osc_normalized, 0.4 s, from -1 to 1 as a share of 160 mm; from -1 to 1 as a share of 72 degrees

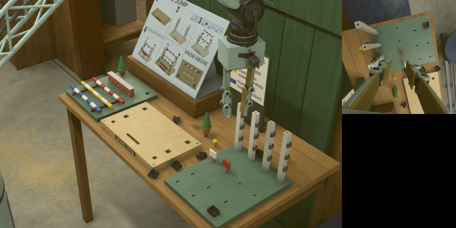R 854 -189 1055, -2 -1 -100, -94 35 2, 42. Camera -105 -1128 1938, 50 66 -56, 80 -60 -1

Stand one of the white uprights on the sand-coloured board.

[0.455, 0.335, -0.092, 0.004, 0.004, 0.222, 0.52]
